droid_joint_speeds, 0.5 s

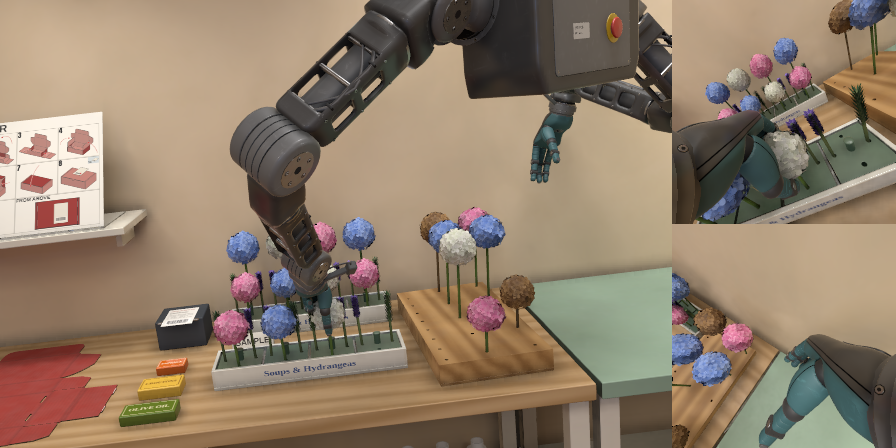R joints -37 20 39 136 49 -96 31, 250 -395 340, -25 49 -84, 77 -43 -48, 96, tips 15 -12 123, 21 106 124, 4 106 125, -13 107 122. L joints 25 56 -78 93 5 -8 55, 413 220 112, 6 -16 -98, -82 55 -14, 43, tips 15 -16 125, 24 -77 126, 6 -73 125, -10 -41 61. Torso joints 763. Base. Camera -634 1067 617, 74 -64 -21, -67 -74 -11

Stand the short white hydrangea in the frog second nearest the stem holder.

[0.00, 0.00, 0.00, 0.00, 0.00, 0.00, 0.00, 0.00, 0.000, 0.000, 0.000, 0.000, 0.000, 0.000, 0.000, 0.000, 0.000, 0.000, 0.000, 0.000, 0.00, -0.02, 0.00, -0.05, -0.01, 0.05, -0.01, 0.71, 0.002, -0.002, 0.000, -0.001, 0.004, 0.001, 0.000, 0.003, 0.000, 0.000, 0.000, 0.000, 0.000, 0.000, 0.000, 0.000]
